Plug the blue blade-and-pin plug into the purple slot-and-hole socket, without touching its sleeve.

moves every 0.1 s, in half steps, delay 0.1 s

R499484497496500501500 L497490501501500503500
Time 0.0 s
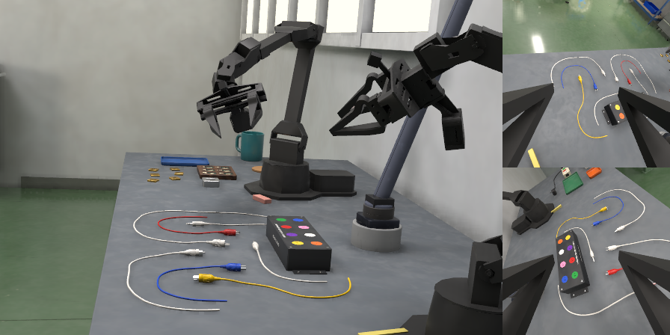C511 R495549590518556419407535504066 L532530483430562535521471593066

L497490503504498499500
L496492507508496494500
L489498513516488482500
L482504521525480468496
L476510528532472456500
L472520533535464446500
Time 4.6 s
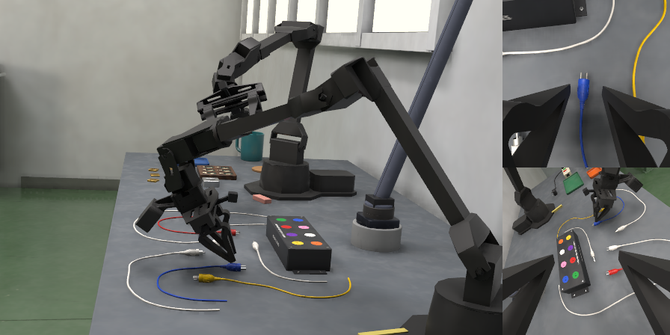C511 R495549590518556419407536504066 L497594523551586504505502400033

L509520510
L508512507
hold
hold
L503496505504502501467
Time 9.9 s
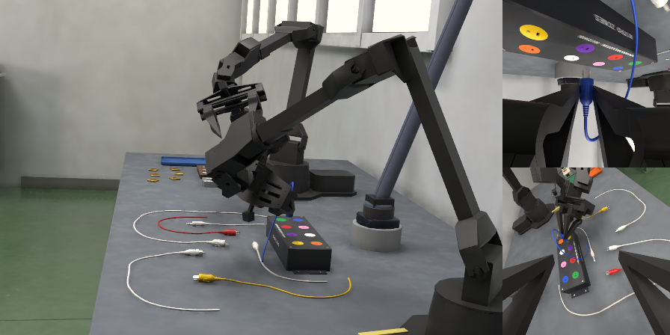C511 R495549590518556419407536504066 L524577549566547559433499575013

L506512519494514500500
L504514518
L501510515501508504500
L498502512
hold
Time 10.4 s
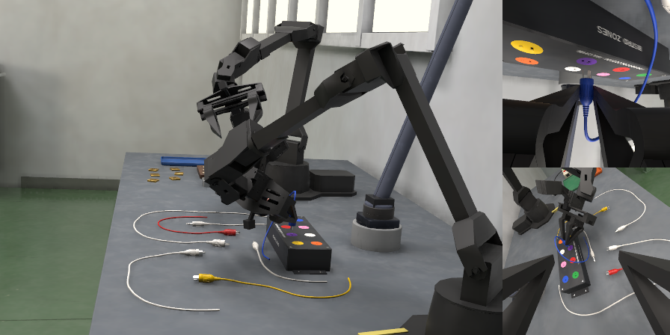C511 R495549590518556419407536504066 L526582551570548552439504579013

hold
hold
hold
L496492505503502503500
L497494503501500503500
L497496503502500501500
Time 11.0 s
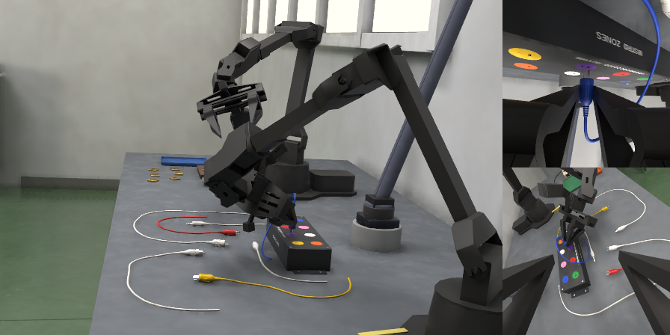C511 R495549590518556419407536504066 L526583551571548552439505579013

L497496503502500501500
L497498503500500500500
L497502503
L497508501
L501518498499502502500
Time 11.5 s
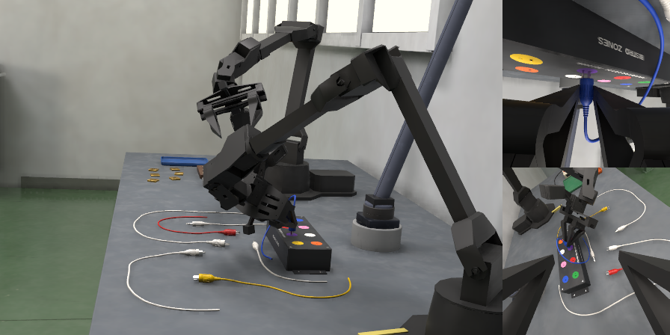C511 R495549590518556419407536504066 L526584551571548551439506579013

L501526496497502503500
L501536492494502504500
L501538490
L502540488492502504500
L500534487
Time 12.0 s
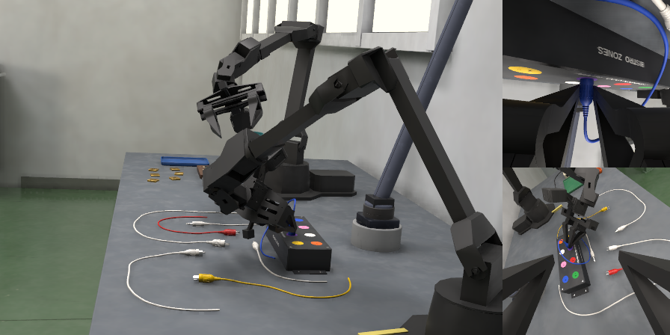C511 R495549590518556419407536504066 L526586551571548551439505579013

L499532489
L496512494497502503500
L493490502503500505500
L492480506505500504500
L493470508507498504500
hold
L492468510
hold
hold
L493474508505500504506
L493476508505500504520
L493478508
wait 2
L490478505
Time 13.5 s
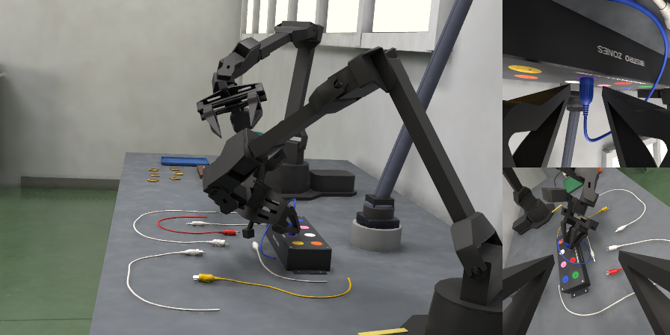C511 R495549590518556419407536504066 L526586551571548551440505580033

L479466499504498506500
L465452490504498506504
L453436478
L444420466504496508504
L440400459
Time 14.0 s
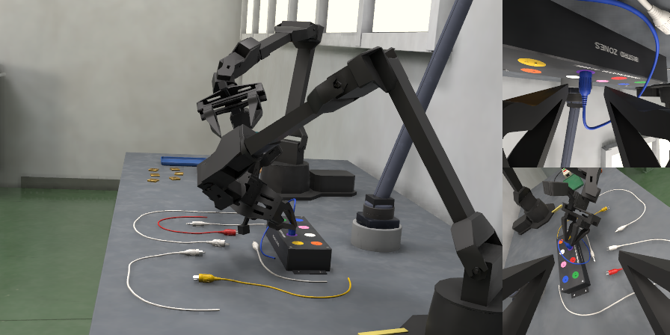C511 R495549590518556419407536504066 L523583549572548551440506580040

L443384457504498508503
L446378461504498508500
L453384465503498509503
L465404473
L475424481
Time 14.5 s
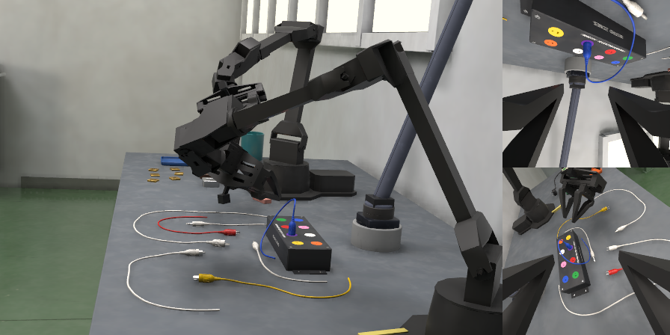C511 R495549590518556419407536504066 L513567541571548552438506579046

L483444488
L489456494
hold
hold
hold
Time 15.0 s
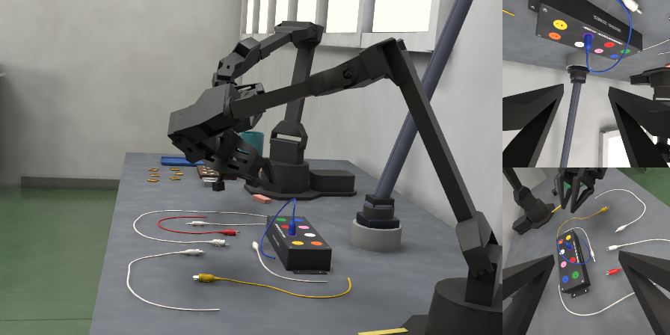C511 R495549590518556419407536504066 L512563539571549551439506579046

hold
hold
hold
hold
hold
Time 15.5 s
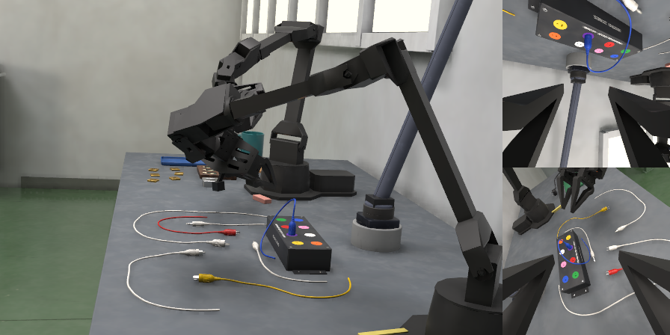C511 R495549590518556419407536504066 L512563539571549551439506579046

hold
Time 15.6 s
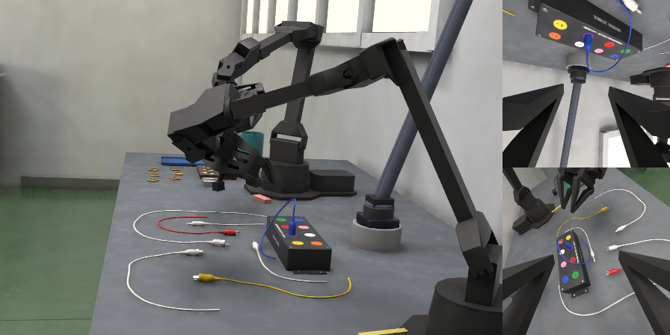C511 R495549590518556419407536504066 L512563539571549551439506579046

hold
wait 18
L494468498504500508500
done
